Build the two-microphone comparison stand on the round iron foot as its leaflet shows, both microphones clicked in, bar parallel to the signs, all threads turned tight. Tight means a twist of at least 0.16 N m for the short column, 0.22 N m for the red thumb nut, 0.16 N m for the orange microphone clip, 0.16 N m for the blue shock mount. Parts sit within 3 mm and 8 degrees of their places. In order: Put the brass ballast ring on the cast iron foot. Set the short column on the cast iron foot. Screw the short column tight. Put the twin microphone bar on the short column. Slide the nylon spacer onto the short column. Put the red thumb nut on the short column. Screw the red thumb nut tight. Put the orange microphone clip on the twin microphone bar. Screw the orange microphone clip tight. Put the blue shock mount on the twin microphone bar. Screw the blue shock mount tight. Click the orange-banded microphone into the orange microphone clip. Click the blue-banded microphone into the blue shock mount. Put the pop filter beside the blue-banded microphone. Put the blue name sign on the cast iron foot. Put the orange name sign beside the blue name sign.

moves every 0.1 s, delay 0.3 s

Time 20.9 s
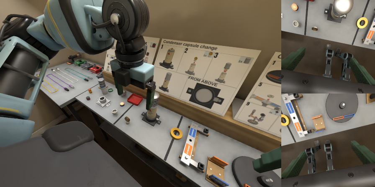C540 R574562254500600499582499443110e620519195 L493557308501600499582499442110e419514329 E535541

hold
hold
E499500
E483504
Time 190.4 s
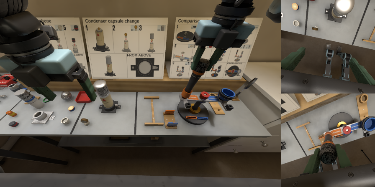C548 R551548321500600500599500486037e610511276 L450554293501600500600499498110e378512270 E501549

R501510501
R501510501
R500510501
R500513501
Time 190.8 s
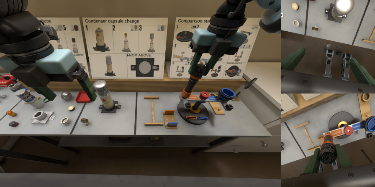C548 R551553321501600500599499486037e611513276 L450554293501600499600499498110e378512270 E501549

hold
hold
R501507501
R501502501
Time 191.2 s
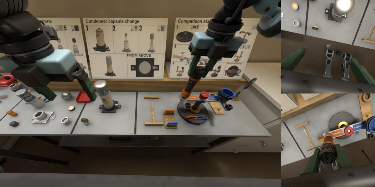C548 R551554321501600501599499486037e612514277 L451554293501600500600499498110e378512270 E501549

R501498501
R500495501e500495498
hold
R500495500
hold
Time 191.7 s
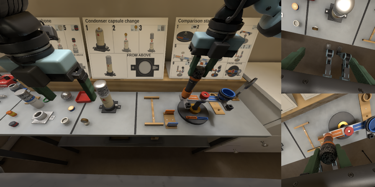C548 R551554321501600500599499486037e611513276 L450554293501600499600499498110e378512270 E501549

hold
R500495500500500500511
hold
R500498500
hold
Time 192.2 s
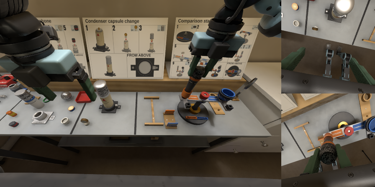C548 R551554321501600500599499486037e611513276 L450554293501600499600499498110e378512270 E501549

hold
hold
hold
R500494500 L492500503500497500460
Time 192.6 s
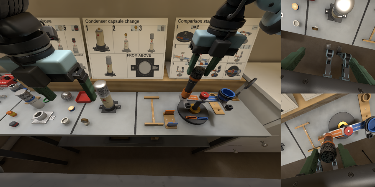C548 R551553321501600500599500486048e611513276 L450554293501600499600499498110e378512270 E501549

R500486500 L481500507500493500460
R499476500 L466500512500487500460
R500471499 L453500516500482500473
R504476495 L446500518500479500500e476513472
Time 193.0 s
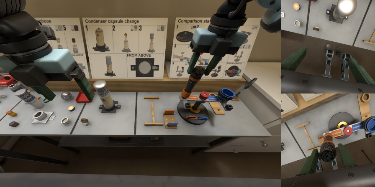C548 R551550321500600500599500486048e610512276 L446554294501600500600499503090e375513268 E501549

R510485490 L443499519500478500500e479512472
R522494479e520499482 L443499520500478501500e484512477
R533499469e532504472 L444500520500478501500e488513482
R540505462e538512465 L444499520500478501500e490510485
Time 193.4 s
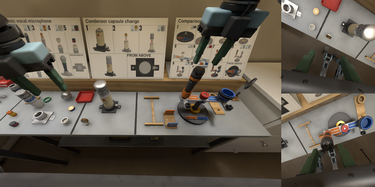C548 R554540319501600500599500486048e611508274 L424554302502600500594499533063e365519256 E501549

R543512458e540519460 L443501520500478501500e493507488
R544525458e540526455 L443507521500478501500e494507490
R544535459 L444515521501478501500
R544542459 L443527521501478501500
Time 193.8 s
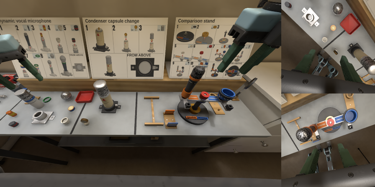C548 R567541305500600501599500486048e622510263 L402554310501600499581499559063e361523250 E501549

R541542460 L443537521500478501500
R534535466 L443542522500478501500
R524525476 L446542521501479501500
R512513488 L457534517501484501500
